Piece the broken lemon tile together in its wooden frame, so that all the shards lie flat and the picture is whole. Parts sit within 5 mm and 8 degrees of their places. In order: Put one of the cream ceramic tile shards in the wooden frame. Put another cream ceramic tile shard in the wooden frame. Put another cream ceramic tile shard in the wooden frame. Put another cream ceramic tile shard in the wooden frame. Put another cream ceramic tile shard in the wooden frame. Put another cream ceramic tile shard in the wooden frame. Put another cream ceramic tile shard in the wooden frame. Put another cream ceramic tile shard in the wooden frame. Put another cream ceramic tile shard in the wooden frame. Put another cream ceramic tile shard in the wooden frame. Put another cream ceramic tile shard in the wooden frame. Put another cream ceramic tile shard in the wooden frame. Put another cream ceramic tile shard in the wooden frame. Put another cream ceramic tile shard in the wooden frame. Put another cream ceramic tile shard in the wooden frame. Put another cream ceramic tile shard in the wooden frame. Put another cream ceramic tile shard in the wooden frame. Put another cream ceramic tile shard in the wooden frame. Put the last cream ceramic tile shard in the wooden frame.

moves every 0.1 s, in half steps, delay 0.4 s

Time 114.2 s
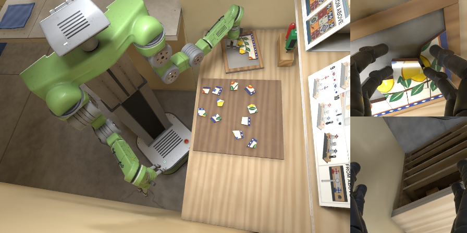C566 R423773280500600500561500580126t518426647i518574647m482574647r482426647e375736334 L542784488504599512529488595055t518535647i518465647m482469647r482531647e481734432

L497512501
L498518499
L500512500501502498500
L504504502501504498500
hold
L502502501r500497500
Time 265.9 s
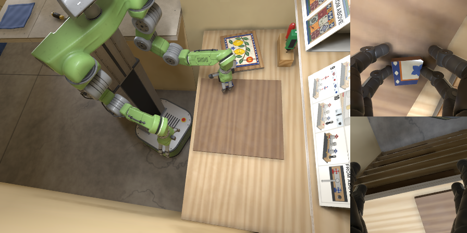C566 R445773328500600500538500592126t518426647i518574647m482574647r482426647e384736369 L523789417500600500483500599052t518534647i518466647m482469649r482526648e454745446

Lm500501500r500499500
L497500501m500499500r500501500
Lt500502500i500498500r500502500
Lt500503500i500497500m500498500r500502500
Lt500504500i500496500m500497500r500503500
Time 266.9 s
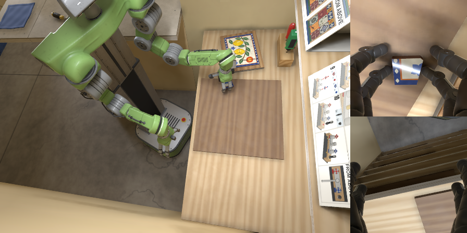C566 R445773328500600500538500592126t518426647i518574647m482574647r482426647e384736369 L523789417500600500483500599057t518536647i518464647m482467649r482528648e454745446

L523468501500506500500m500501499
L528480501500506500500
L526492500500504500500
hold
L502498501
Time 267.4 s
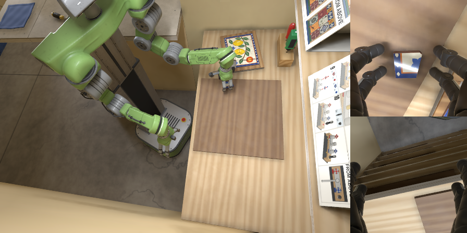C566 R445773328500600500538500592126t518426647i518574647m482574647r482426647e384736369 L524785417500600500484500599065t518540647i518460646m482459647r482540647e455742445

hold
hold
hold
hold
L499524502t500495500i500505500m500505500r500495500
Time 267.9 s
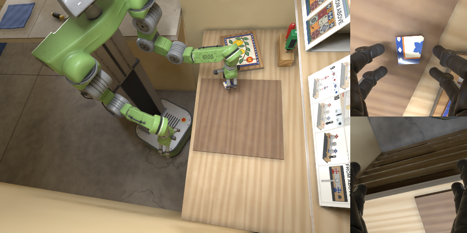C566 R445773328500600500538500592126t518426647i518574647m482574647r482426647e384736369 L529782417499600500487500599064t518540647i518460647m482460646r482540647e460740444

L498546504
L498540504i500505500m500505500r500495500
L497524501t500496499i500505499m500505499r500495499
L497512501t500499500i500502500m500501500r500499500
hold
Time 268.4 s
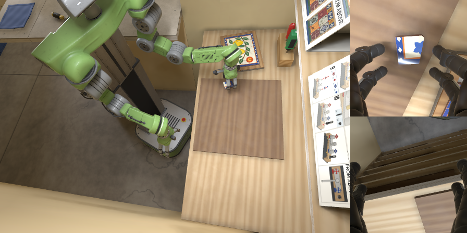C566 R445773328500600500538500592126t518426647i518574647m482574647r482426647e384736369 L529784417500600500487500599062t518539647i518461647m482461646r482539647e460741444

Li500499501
hold
Lt500497500i500502500m500502500r500498500
L497500501t500495500i500505500m500505500r500495500
Lt500495500
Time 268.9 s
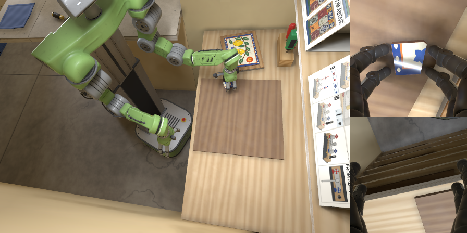C566 R445773328500600500538500592126t518426647i518574647m482574647r482426647e384736369 L529790417500600500487500599052t518534646i518466646m482466646r482534646e459745444

Lt500495500i500505500m500505500r500495500
Lt500495500i500505500m500505500r500495500
Lt501500500i500501500m500505500r500495500
Lt500501500m500505500r500495500
Lm500499500r500496500
Lt500494499i500505499m500504499r500496499
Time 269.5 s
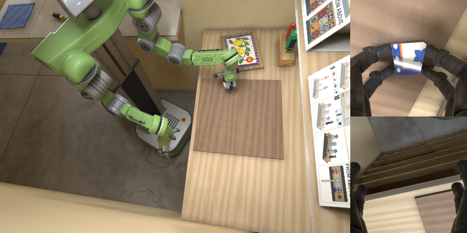C566 R445773328500600500538500592126t518426647i518574647m482574647r482426647e384736369 L529790417500600500487500599044t518529647i518469647m482471646r482529646e459745444

L499498502t500489497i500513497m500512497r500489497
L499486502t500485496i500520495m500519494r500482494
L499472502501502498500i500520494m500519494r500482494
L502462516499522497500
L506460533499548497500
L510472548501572498500i500519495
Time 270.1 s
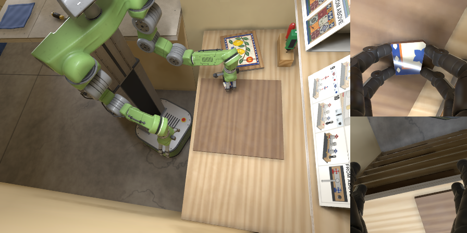C566 R445773328500600500538500592126t518426647i518574647m482574647r482426647e384736369 L529790417500600500487500599042t518528647i518470647m482473646r482525646e459745444

L513490557503586497500
L513498562504592495500
L513498562504594495500
L514498560504594495500
L514500560504594495500
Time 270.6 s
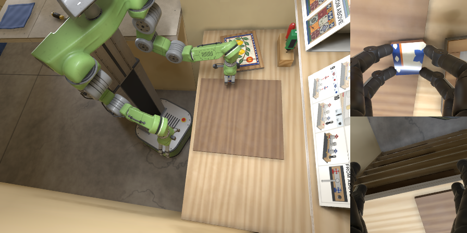C566 R445773328500600500538500592126t518426647i518574647m482574647r482426647e384736369 L531782423502600500520500598040t518527647i518471646m482474646r482525646e459739446

L512500559506590496500
L509502556506584496500e499498513
L507508544506566496500e501510509
L506512531503548497500e501510507
L502508516503526499500
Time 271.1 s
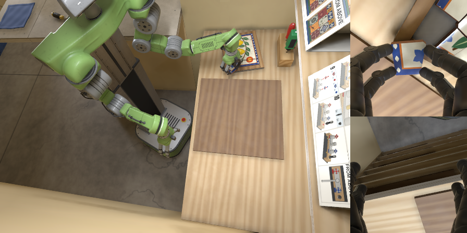C566 R445773328500600500538500592126t518426647i518574647m482574647r482426647e384736369 L535782440505600499588496547040t518527647i518471646m482474646r482525646e457736451

L500502504
hold
hold
hold
hold
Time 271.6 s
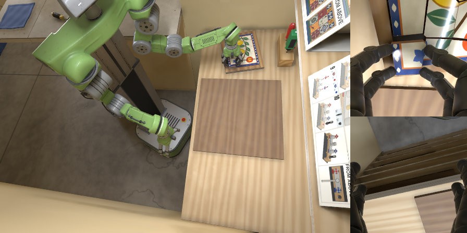C566 R445773328500600500538500592126t518426647i518574647m482574647r482426647e385737369 L537785451507600500600493494040t518527647i518471646m482474646r482525646e457736453

L497502501
L498504504499498497500
L499508502
L497512501
hold
L497502501500498500500
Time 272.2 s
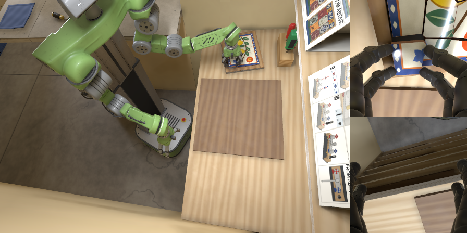C566 R445773328500600500538500592126t518426647i518574647m482574647r482426647e384737369 L537785450507600500600493494040t518527647i518471646m482474646r482525646e457737453

hold
hold
hold
hold
hold
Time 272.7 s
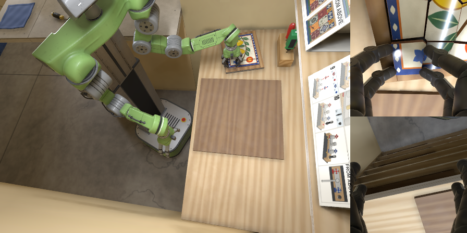C566 R445773328500600500538500592126t518426647i518574647m482574647r482426647e385737369 L537787451508600500600492496040t518527647i518471646m482474646r482525646e456738453

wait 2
Lt500493498i500510498m500509498r500491498
L497500501t501500500i500501500m500501500r500499500
Lt500501500i500499500m500499500r500501500
L497498501t500501500i500498500m500499500r500501500
L497496501t500502500i500498500m500498500r500502500
L500494500500498500500t500502500i500497500m500497500r500502500
L507494499500492500500t500508500i500492500m500491500r500510500
L512498498500486500500i500493500m500491500r500510500
L511500500500488500500i500496500
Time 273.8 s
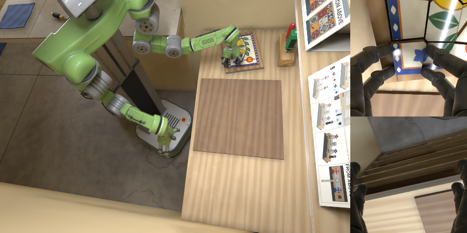C566 R445773328500600500538500592126t518426647i518574647m482574647r482426647e385737369 L537787451508600500600492496045t519529647i518469647m482472646r482527646e456738453

L506500501
hold
L500498500
hold
hold
